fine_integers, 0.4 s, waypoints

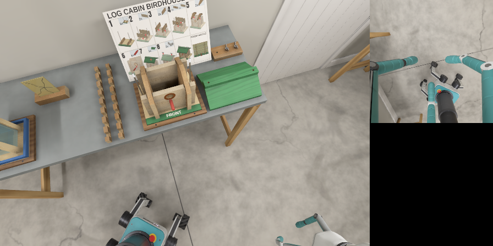R 410 -482 138, 0 0 -100, -100 4 0, 64, tips 0 -38 199, 33 19 199, -33 19 199. Base. Camera 381 -163 792, 32 18 -93, 43 -90 -3
41041,-48216,13806,-21752,22662,0,6359,0,-3768,19886,3339,1920,19926,-3326,1918,19907,0,0,0

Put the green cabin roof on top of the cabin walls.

41047,-48114,13839,-21763,22647,-2,6402,0,-3784,19888,3311,1872,19930,-3346,1935,19909,1819,-1157,593
